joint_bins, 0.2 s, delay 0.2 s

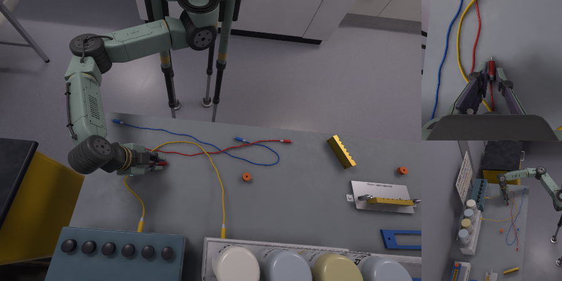R joints 78 91 -82 91 120 -99 -65, 657 -185 23, -14 46 -88, 98 -8 -20, 16. Torso joints 611. Base. Camera 887 -87 697, -39 12 -91, 14 99 7

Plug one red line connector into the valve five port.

128 128 128 128 128 128 128 0 128 128 128 128
